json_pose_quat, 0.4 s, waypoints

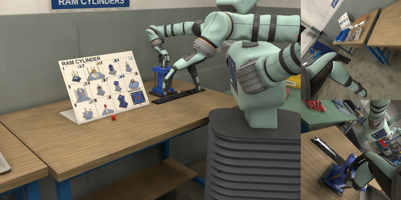R 423 -518 159, 0 0 -100, -66 75 0, 2, tips 14 27 90, 16 48 92, 6 36 55. L 328 436 308, 0 0 -100, -94 -35 0, 81, tips 13 10 103, 18 -89 104, 3 -90 105. Base. Camera 346 1295 576, 8 -94 -33, -100 -9 1
{"right": {"position": [0.423, -0.518, 0.159], "rotation": [0.000, -0.353, 0.936, -0.001], "gripper": 0.002, "thumb": [0.014, 0.027, 0.090], "index": [0.016, 0.048, 0.092], "middle": [0.006, 0.036, 0.055]}, "left": {"position": [0.328, 0.436, 0.308], "rotation": [0.001, -0.821, 0.571, 0.000], "gripper": 0.081, "thumb": [0.013, 0.010, 0.103], "index": [0.018, -0.089, 0.104], "middle": [0.003, -0.090, 0.105]}, "base": [0.000, 0.000, 0.000]}

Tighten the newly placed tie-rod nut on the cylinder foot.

{"right": {"position": [0.423, -0.518, 0.158], "rotation": [0.000, -0.368, 0.930, 0.000], "middle": [0.006, 0.037, 0.055]}, "left": {"position": [0.328, 0.436, 0.309], "rotation": [0.002, -0.821, 0.571, 0.000]}}
